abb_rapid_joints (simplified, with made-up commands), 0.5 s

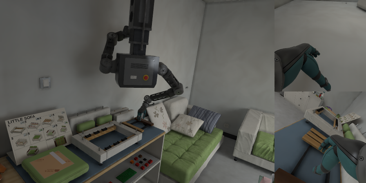R joints 12 55 -63 106 81 -59 -92, 225 -183 111, -1 1 -100, -56 83 2, 62, tips 15 9 125, 24 85 125, 6 86 126, -10 40 66. L joints 133 -8 -84 68 57 -89 19, 529 -138 911, 67 51 -54, -71 65 -27, 96, tips 15 12 123, 21 -106 124, 4 -106 125, -13 -107 122. Torso joints 584. Base. Camera -1442 463 864, 92 -31 -25, -30 -95 9
T_ROB_R: MoveAbsJ [12.3,54.7,-62.6,106.4,80.5,-59.3,-91.7], v10, fine, tool0;
T_ROB_R: g_MoveTo 61.6;
T_ROB_R: Set_thumb [15.0,8.6,124.5];
T_ROB_R: Set_index [23.6,84.9,125.4];
T_ROB_R: Set_middle [6.0,85.6,125.6];
T_ROB_R: Set_ring [-10.2,40.1,66.1];
T_ROB_L: MoveAbsJ [133.3,-8.4,-83.7,67.6,57.4,-88.8,19.5], v10, fine, tool0;
T_ROB_L: g_MoveTo 96.0;
T_ROB_L: Set_thumb [15.1,12.0,123.1];
T_ROB_L: Set_index [21.1,-105.7,124.2];
T_ROB_L: Set_middle [4.0,-106.2,125.3];
T_ROB_L: Set_ring [-12.5,-106.9,121.5];
Set_torso [584.2];
Set_base [0.0,0.0,0.0];

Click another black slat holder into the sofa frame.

T_ROB_R: MoveAbsJ [17.4,50.9,-59.2,90.3,88.6,-65.1,-104.9], v200, fine, tool0;
T_ROB_R: g_MoveTo 61.7;
T_ROB_R: Set_thumb [15.1,8.5,124.5];
T_ROB_R: Set_index [23.6,85.1,125.4];
T_ROB_R: Set_middle [6.0,85.6,125.8];
T_ROB_R: Set_ring [-10.2,40.1,66.2];
Set_base [0.0,-0.1,0.0];
